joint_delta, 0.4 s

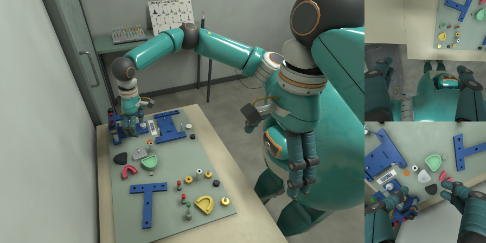R joints 116 66 -92 80 109 -86 -26, 566 -262 181, -1 1 -100, 46 89 0, 64, tips 0 -43 145, 12 38 142, -12 38 142. L joints 129 66 -54 106 -51 115 -7, 342 146 406, 0 0 -100, 0 -100 0, 126, tips 0 75 145, 12 -74 147, -12 -74 147. Torso joints 442. Base. Camera 565 336 707, -21 -72 -66, -95 30 -2

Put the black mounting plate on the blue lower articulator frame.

R404391479306484573479501t500502496i500503501m500503501 L495500498502498497498500 T502 B500500500
